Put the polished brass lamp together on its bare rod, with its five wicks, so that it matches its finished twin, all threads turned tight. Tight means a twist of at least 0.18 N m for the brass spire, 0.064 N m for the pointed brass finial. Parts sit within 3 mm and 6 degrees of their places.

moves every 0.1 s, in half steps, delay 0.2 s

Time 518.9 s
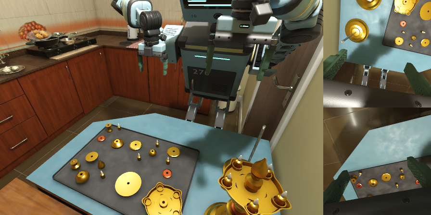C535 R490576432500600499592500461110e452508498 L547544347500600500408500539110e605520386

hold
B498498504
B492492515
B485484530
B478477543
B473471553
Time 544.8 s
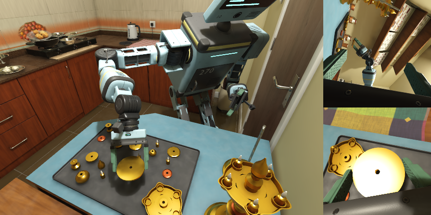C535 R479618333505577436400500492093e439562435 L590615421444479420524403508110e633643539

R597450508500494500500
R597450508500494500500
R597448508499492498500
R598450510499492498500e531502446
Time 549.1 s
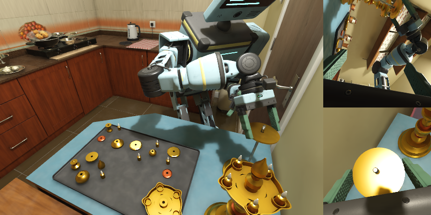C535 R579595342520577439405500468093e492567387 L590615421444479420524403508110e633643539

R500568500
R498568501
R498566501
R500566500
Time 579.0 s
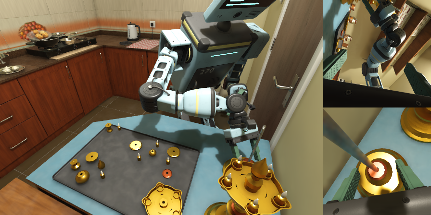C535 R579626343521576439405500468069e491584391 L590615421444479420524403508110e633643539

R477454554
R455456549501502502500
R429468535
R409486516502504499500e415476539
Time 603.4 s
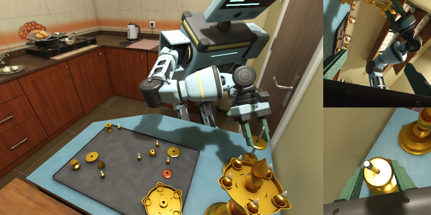C535 R579603342520577439405500468053e493578388 L590615421444479420524403508110e634643539

R498536501
hold
R500506500
hold
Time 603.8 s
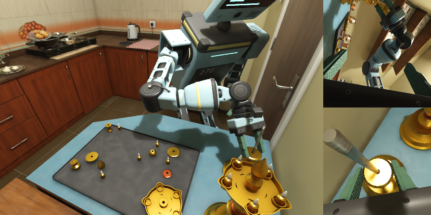C535 R579616342520577439405500468053e492584390 L590615421444479420524403508110e634643539

hold
R499498498500500500518
hold
hold
hold
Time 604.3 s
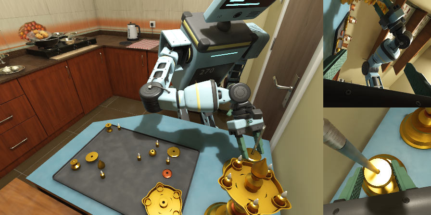C535 R579616342520577439405500468057e492584390 L590615421444479420524403508110e634643539

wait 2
R498494507
R493486520
R488472534
R484460548
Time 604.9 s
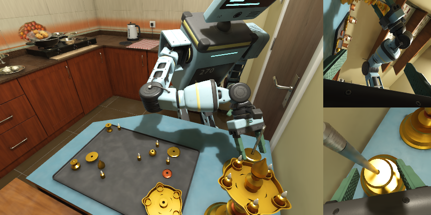C535 R579615342520577439405500468071e492584390 L590615421444479420524403508110e634643539

R468458550500502500500
R445472543501504502500
R426494524501508502500e434484525
R411518500500510500500e423488537
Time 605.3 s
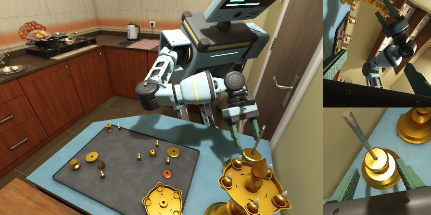C535 R575608351520577439405501469071e488581391 L590615421444479420524403508110e634643539

R405532486500510500500
R404536482500510500500
R406534481500512500500
R407536483500512500500
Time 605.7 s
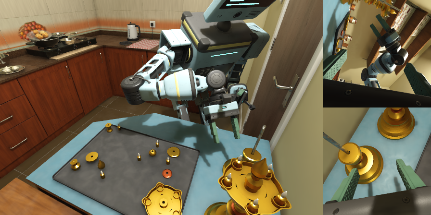C535 R557610353516577438403500475071e472579398 L590615421444479420524403508110e634643539

R407534483500510500500
R406534481500510500500
R406534481500512500500
R411534482500510500500
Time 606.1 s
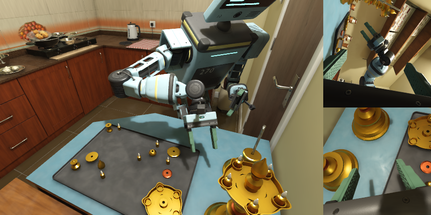C535 R536617349511576437401500483071e457577410 L590615421444479420524403508110e634643539

R413532483500508500500
R417530484500508500500
R430524487500506500500
R450518490500504500500
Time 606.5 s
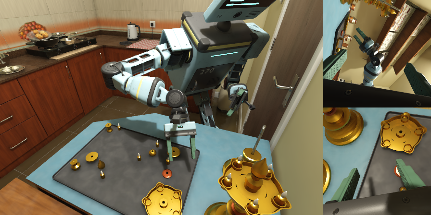C535 R517625345507577436400500490071e447572420 L590615421444479420524403508110e634643539

R469512494
R487506497
hold
hold
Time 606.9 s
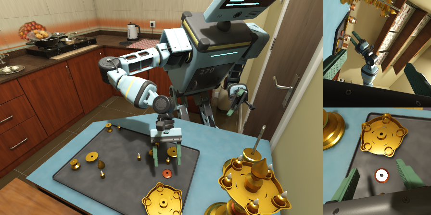C535 R505629342505577436400501493071e444569425 L590615421444479420524403508110e634643539

R502516501500502500486
R504536501
R504554501
R504560501
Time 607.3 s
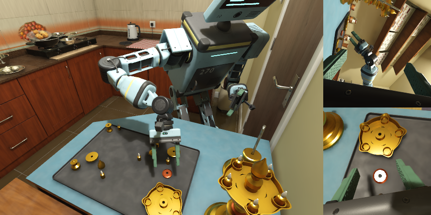C535 R505630342504577436400500494064e444569425 L590615421444479420524403508110e634643539

R502552501
R500534500
R498518501
hold
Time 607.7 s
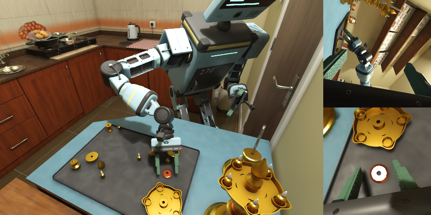C535 R506642343504577436400500494057e446574423 L590615421444479420524403508110e634643539

hold
R501502502502500499460
R501500502502500499460
R504500501500498500460
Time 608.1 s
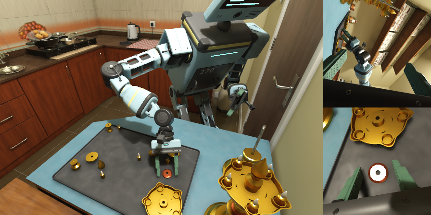C535 R505644343504576435400500494056e446574423 L590615421444479420524403508110e634643539

R502498499500500500464
hold
R500496500
R500482500
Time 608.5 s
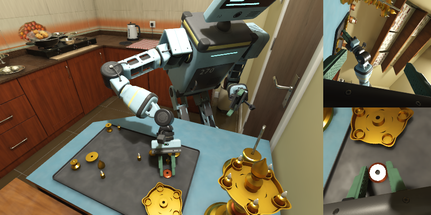C535 R506644343504577436400500494035e446574423 L590615421444479420524403508110e634643539

R500462500
R500436500500498500500
R504416501
R519408501500498500500
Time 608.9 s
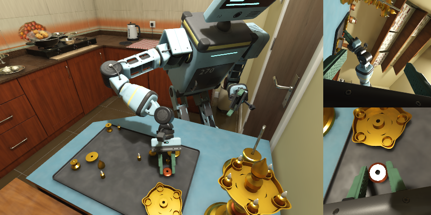C535 R505640343504577436400500494035e445573423 L590615421444479420524403508110e634643539

R539412500500496500500e507488486
R562422498500494500500
R578430496500492500500
R586438498500490500500
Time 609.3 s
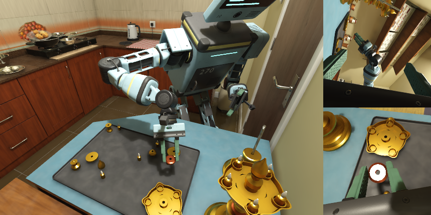C535 R511619343505576436400500492035e446569422 L590615421444479420524403508110e634643539

R586438498500490500500
R586438498500490500500
R586436496500490500500e562502438
R588438498500492500500e567496439
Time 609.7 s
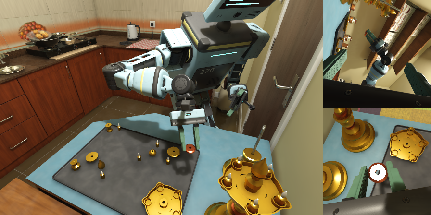C535 R527607343509577437401500486035e453572413 L590615421444479420524403508110e634643539

R588436498500492500500e570492442
R586438498500490500500
R586438498500490500500
R588438498500490500500
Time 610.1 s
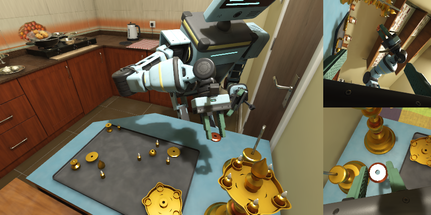C535 R546593342513577437402500479035e468572400 L590615421444479420524403508110e634643539

R586442498498490499500
R582462499498492499500
R574486499500494500500
R562502498500496500500
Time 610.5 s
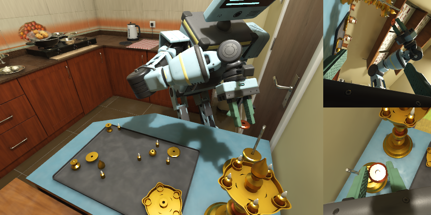C535 R565580342518577439404500472035e485568390 L590615421444479420524403508110e634643539

R545508499
R524506498499498498500
hold
hold
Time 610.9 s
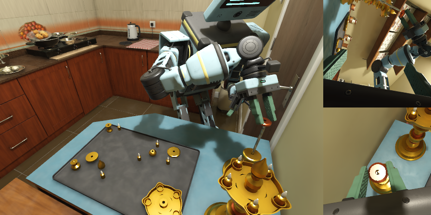C535 R578579342520577439405500469035e497567386 L590615421444479420524403508110e634643539

hold
R501502502
R499504502
R498508501
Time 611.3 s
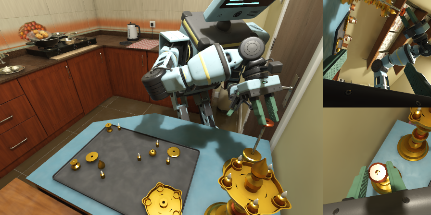C535 R579579341521577439405501468035e497568386 L590615421444479420524403508110e634643539

R498510501
R501512502
R500510500
R500510500
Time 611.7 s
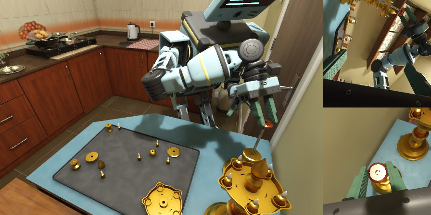C535 R579581342521577439405501468035e497569386 L590615421444479420524403508110e634643539

hold
hold
hold
R500516500
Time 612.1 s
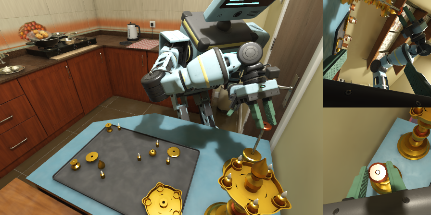C535 R579583342521577439405501468035e496570387 L590615421444479420524403508110e634643539

R500536500e492510502
R500556500
R499566498
R499572498
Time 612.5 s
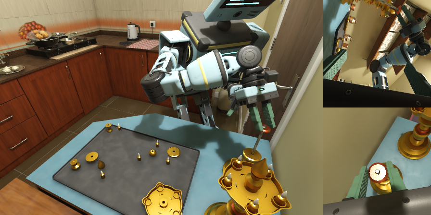C535 R579588342521577439405500468035e495572387 L590615421444479420524403508110e634643539

R500574500
R498570501
R498566501
R500550500
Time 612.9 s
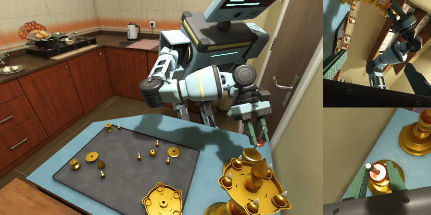C535 R579602342521577439405501468035e493578388 L590615421444479420524403508110e634643539

R500532500
R500514500
hold
hold
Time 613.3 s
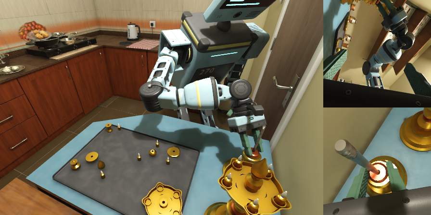C535 R579613342521577439405501468035e492583390 L590615421444479420524403508110e634643539

R500502500501500502517
R500500500
hold
hold
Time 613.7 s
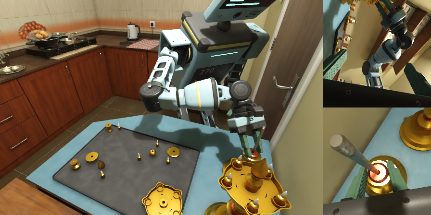C535 R579613342520577439405500468045e493583390 L590615421444479420524403508110e634643539

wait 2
R498494507
R493484520
R487468537500502500500e484482500
R480456551500504500500
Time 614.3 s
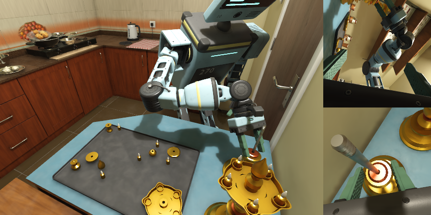C535 R579613342520577439405500468052e492583390 L590615421444479420524403508110e634643539

R462456551500508500500
R433470536500514500500
R411488515500522500500
R397506494502530501500
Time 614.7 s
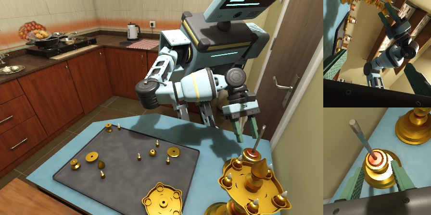C535 R574605351519576438404500471052e488580390 L590615421444479420524403508110e634643539

R392518483502534501500
R391522479500534500500e433490538
R392522481500532500500
R392520483500532500500
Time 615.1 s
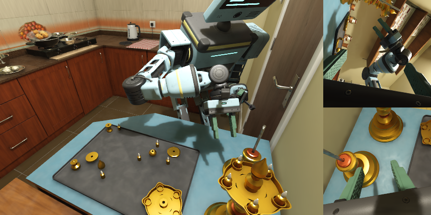C535 R553605352506577436400500491052e474578396 L590615421444479420524403508110e634643539

R392520489500532500500
R391520495501532502500
R392520506501534502500
R392520516500534500500
